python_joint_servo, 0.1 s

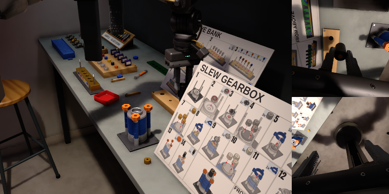R joints 141 6 -96 110 -68 47 -145, 366 -19 444, 0 0 -100, -25 -97 0, 110. L joints 105 43 -126 78 -67 17 -132, 576 441 145, -1 0 -100, -97 -24 1, 27. Torso joints 783. Camera 385 -447 567, 7 89 -46, 100 -9 -1
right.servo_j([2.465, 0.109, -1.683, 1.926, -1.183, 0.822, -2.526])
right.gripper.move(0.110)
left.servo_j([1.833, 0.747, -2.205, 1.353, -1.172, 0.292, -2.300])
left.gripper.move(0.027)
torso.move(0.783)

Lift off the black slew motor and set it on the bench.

right.servo_j([2.465, 0.110, -1.681, 1.928, -1.183, 0.822, -2.522])
left.servo_j([1.730, 0.686, -2.202, 1.154, -1.127, 0.318, -2.303])
left.gripper.move(0.000)
